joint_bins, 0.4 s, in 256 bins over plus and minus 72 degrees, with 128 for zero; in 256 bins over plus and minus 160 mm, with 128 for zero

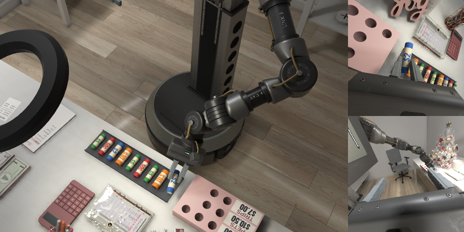R joints 26 49 -36 142 -39 8 -117, 315 -62 367, -3 99 -10, 100 4 5, 110. L joints 47 57 -72 92 -32 -39 -51, 598 429 84, 60 8 -80, 45 -86 25, 21. Torso joints 799. Camera 993 811 1209, -41 -40 -82, -70 71 0

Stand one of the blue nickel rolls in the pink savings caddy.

128 128 128 128 128 128 128 255 116 134 143 127 141 141 183 0 129
